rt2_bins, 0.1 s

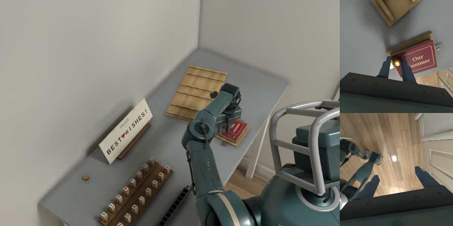R 314 -325 142, 0 0 -100, 61 -79 0, 95. L 563 -31 44, 0 1 -100, 4 -100 -1, 28. Base. Camera -297 473 1155, 66 -21 -72, -30 -95 0

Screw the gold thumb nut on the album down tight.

0 128 128 128 128 128 128 34 128 128 128 127 127 173 191 128 128 128
